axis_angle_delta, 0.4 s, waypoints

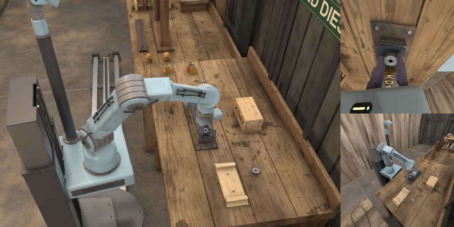R 488 -111 69, 0 0 -100, -98 -20 0, 25. Base. Camera 81 -1012 1084, 21 70 -68, 96 -28 0

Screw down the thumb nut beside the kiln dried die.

position: 0.2 0.9 0.0; rotation: 0.00 0.00 -1.00 49.9; gripper: 0.0
base: 0.0 0.0 0.0
